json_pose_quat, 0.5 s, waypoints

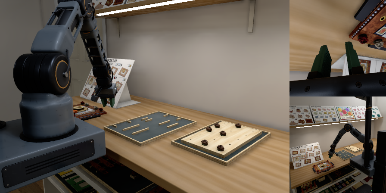R 479 315 866, 29 20 -94, -56 83 0, 30. Base. Camera -180 -663 1165, 66 71 -22, 73 -68 -1
{"arm": {"position": [0.479, 0.315, 0.866], "rotation": [0.171, -0.289, 0.940, 0.054], "gripper": 0.030}, "base": [0.000, 0.000, 0.000]}

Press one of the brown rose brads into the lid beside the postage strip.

{"arm": {"position": [0.481, 0.114, 0.864], "rotation": [0.108, -0.248, 0.962, 0.029]}}
